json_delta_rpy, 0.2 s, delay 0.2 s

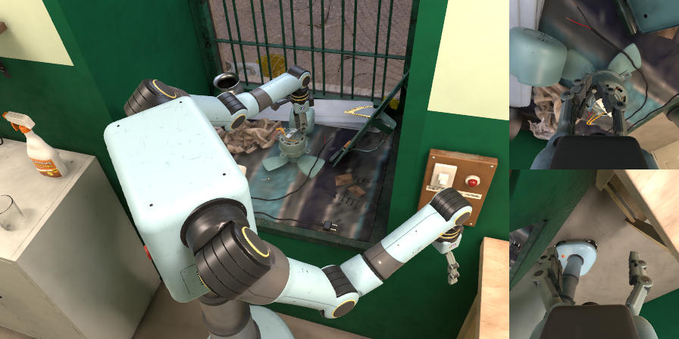R 517 -241 248, 0 0 -100, 0 -100 0, 104. L 535 489 134, 1 0 -100, -27 -96 0, 10. Camera -49 -677 1342, 21 65 -73, 90 -43 -12

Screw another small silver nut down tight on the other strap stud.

{"left": {"position": {"x": 0.2, "y": 1.6, "z": 0.0}, "rotation": {"roll": 0.0, "pitch": 0.0, "yaw": 10.7}, "grip": 0.15}}
